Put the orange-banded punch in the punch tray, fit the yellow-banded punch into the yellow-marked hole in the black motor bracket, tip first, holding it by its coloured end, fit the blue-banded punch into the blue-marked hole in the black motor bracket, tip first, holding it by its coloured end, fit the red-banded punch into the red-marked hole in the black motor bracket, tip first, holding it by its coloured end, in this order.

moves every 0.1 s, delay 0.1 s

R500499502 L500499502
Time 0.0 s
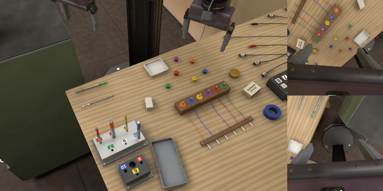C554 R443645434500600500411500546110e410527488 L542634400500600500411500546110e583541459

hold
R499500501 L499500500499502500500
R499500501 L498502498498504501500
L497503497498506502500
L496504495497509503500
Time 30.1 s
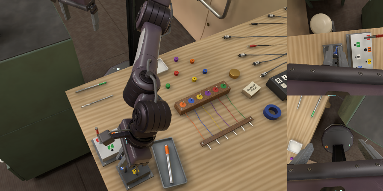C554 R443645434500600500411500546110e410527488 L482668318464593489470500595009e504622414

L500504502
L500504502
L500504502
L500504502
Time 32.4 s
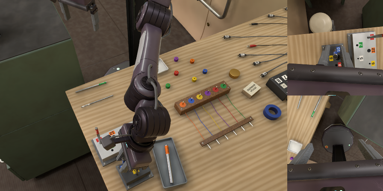C554 R443645434500600500411500546110e410527488 L482673318464593489470500595024e504623414

hold
L500492502
L500483502
L500471502e499489495
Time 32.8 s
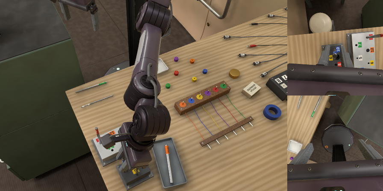C554 R443645434500600500411500546110e410527488 L482671318464593489470499595024e504623415

L499464503500499499500
L495469508500496498500
L489480515502492497500
L480490523503486496500
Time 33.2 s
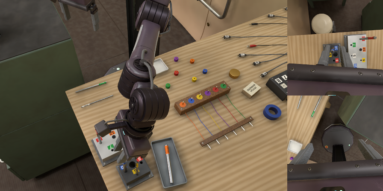C554 R443645434500600500411500546110e410527487 L480658320466593488465500594024e504622414

L475496530503481495497
L472500534504479494500
L472501533504480494500
L476504528504482495500
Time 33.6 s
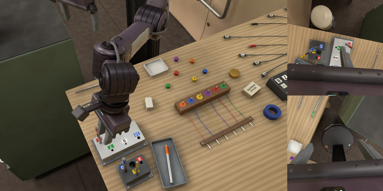C554 R443645434500600500411500546110e410527487 L469657333478596484440500580023e502630420

L482510523503485496500
L489519515502491498500
L495528507
L499527503501499500500
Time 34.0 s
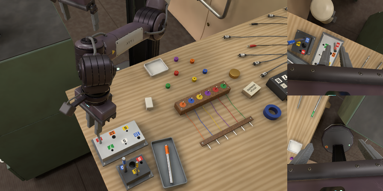C554 R443645434500600500411500546110e410527487 L462663341486598484426500568021e502634423

L500522503e490501505
L500516502e491499503
L500510502
L500504501
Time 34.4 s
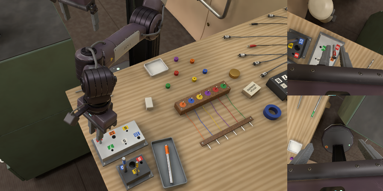C554 R443645434500600500411500546110e410527488 L462673341486598485426499567021e499636426

hold
hold
L501499502
hold
hold
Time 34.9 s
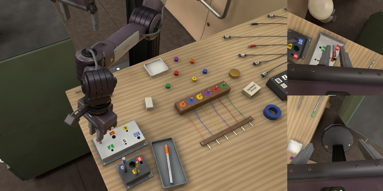C554 R443645434500600500411500546110e410527488 L462674341486598485426500567021e499636427

L501498501
L501498500499500500479
hold
L500499502500500500500
hold
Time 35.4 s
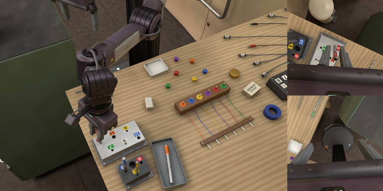C554 R443645434500600500411500546110e410527488 L462674340486598484426500567021e499636427

hold
L501499501
hold
hold
hold
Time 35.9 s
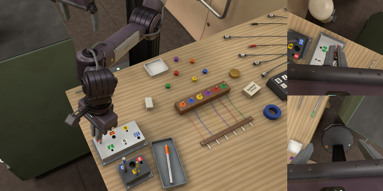C554 R443645434500600500411500546110e410527488 L462674340486598485426500567007e499636427

hold
L501499501
L501499500
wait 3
L501495501
L501491501
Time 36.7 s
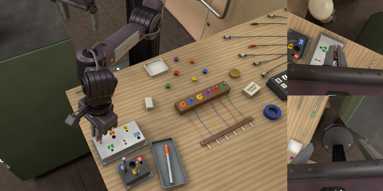C554 R443645434500600500411500546110e410527488 L462674340486598485426499568007e499636427

L501485501
L501481501
L501479501
L502479500
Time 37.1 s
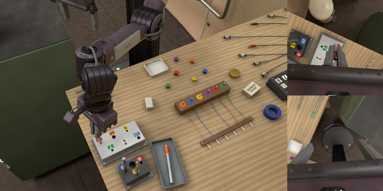C554 R443645434500600500411500546110e410527488 L462669340485598485426499567007e500635425

L505480499500499500500
L509481497500498500500
L519487492500496500500
L530494487500493500500
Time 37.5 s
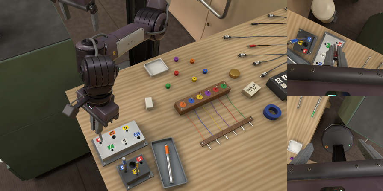C554 R443645434500600500411500546110e410527488 L465660339486598484425500566007e504633422

L540499482500491500500
L546500479500490500500
L545500480500490500500
L540501482500490500500e506487489
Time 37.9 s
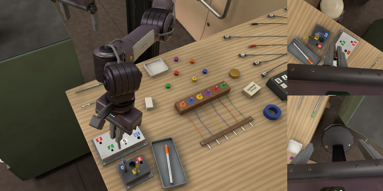C554 R443645434500600500411500546110e410527488 L481660331488598483417500556007e509631418

L529505488499493499500
L518508493499496499500
L509510498500498499500
L502508501500499500500
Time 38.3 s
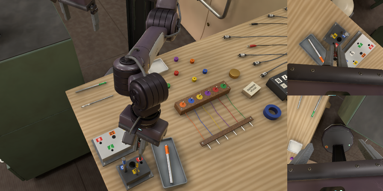C554 R443645434500600500411500546110e410527488 L495662324490598482412500547007e512629416

L500505502
hold
hold
hold
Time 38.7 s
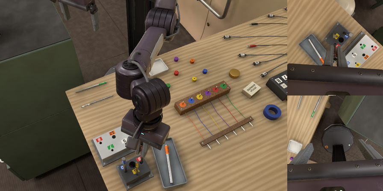C554 R443645434500600500411500546110e410527488 L496665324490598482411500546007e511629416

hold
hold
L499497502
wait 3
L500499503
L499501503
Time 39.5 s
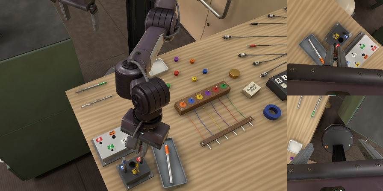C554 R443645434500600500411500546110e410527488 L495665324490598482411500546007e511629416

L499503503
L499504503
L500504502499500500500
L500504502
